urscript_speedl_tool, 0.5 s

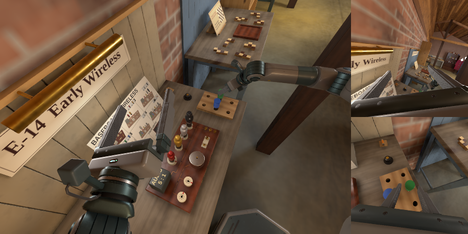R 234 690 679, -28 86 43, 83 0 55, 56. L -94 283 247, 10 7 99, 91 -40 -7, 128. Base. Camera 800, -6 81 59, 100 7 0

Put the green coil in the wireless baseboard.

speedl(in_tool([0.001, 0.001, 0.088, 0.00, 0.00, 0.00]), a=5) # right
rq_move(143) # right
speedl(in_tool([0.000, -0.001, 0.000, 0.00, 0.00, 0.00]), a=5) # left
rq_move(0) # left
set_base([0.000, 0.000, 0.000])
